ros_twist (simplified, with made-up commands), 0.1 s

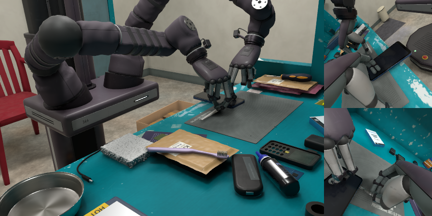R 562 87 784, 2 7 -100, 100 -7 2, 0, tips 15 37 138, 23 45 139, 7 48 140, -9 36 58, -23 36 52. L 553 241 789, 1 7 -100, 7 100 7, 86, tips 15 9 140, 24 -93 140, 6 -92 140, -9 -32 70, -22 -31 62. Camera 1054 -662 1136, -65 67 -37, 73 68 -7

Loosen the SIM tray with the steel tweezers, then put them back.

right_twist: {linear: {x: -0.015, y: -0.003, z: -0.001}, angular: {x: 0.00, y: 0.00, z: 0.00}}
right_gripper: {position: 0.000}
right_thumb: {thumb_x: 0.000, thumb_y: 0.000, thumb_z: 0.000}
right_index: {index_x: 0.000, index_y: 0.000, index_z: 0.000}
right_middle: {middle_x: 0.000, middle_y: 0.000, middle_z: 0.000}
right_ring: {ring_x: 0.000, ring_y: 0.000, ring_z: 0.000}
right_little: {little_x: 0.000, little_y: 0.000, little_z: 0.000}
left_twist: {linear: {x: 0.000, y: 0.000, z: 0.000}, angular: {x: 0.00, y: 0.00, z: 0.00}}
left_gripper: {position: 0.088}
left_thumb: {thumb_x: 0.000, thumb_y: 0.000, thumb_z: 0.000}
left_index: {index_x: 0.000, index_y: 0.000, index_z: 0.000}
left_middle: {middle_x: 0.000, middle_y: 0.000, middle_z: 0.000}
left_ring: {ring_x: 0.000, ring_y: 0.000, ring_z: 0.000}
left_little: {little_x: 0.000, little_y: 0.000, little_z: 0.000}
